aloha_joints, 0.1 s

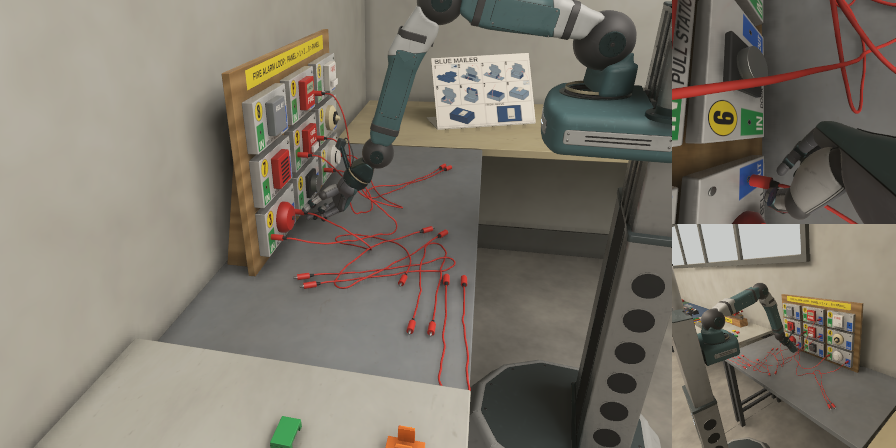R joints -13 69 96 -24 139, 678 150 875, 75 57 -33, 3 -53 -85, 10, tips 15 29 124, 15 65 126, 6 42 73. Torso joints 796. Base. Camera 155 1236 1442, 34 -83 -45, -93 -36 -4
[-0.221, 1.202, 1.669, -0.414, 2.427, 0.10, 0.015, 0.029, 0.124, 0.015, 0.065, 0.126, 0.006, 0.042, 0.073, 0.796, 0.000, 0.000, 0.000]

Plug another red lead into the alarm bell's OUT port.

[-0.226, 1.202, 1.669, -0.418, 2.435, 0.06, 0.015, 0.033, 0.124, 0.015, 0.059, 0.126, 0.006, 0.043, 0.074, 0.796, 0.000, 0.000, 0.000]
